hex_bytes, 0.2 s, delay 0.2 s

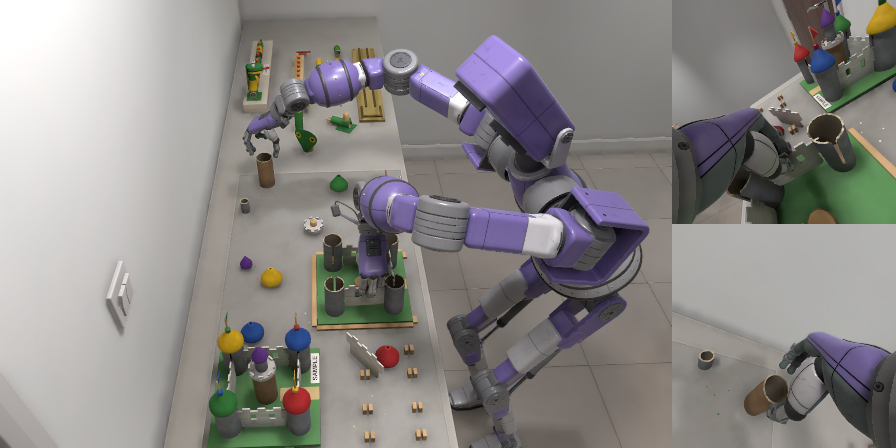R -226 1010 1353, 0 100 0, -96 0 29, 56, tips 15 11 124, 23 82 126, 6 82 125, -10 41 66. L 54 1046 863, -3 100 -6, -8 6 99, 0, tips 16 -39 125, 24 -52 126, 6 -53 125, -10 -43 56. Base. Camera 1976, -1 69 72, 100 2 0

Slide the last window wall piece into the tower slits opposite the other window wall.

80080080080080080069A80080080080080080080080080080080080080580581B800800800FFF800800800800800800800800800800800800800800800
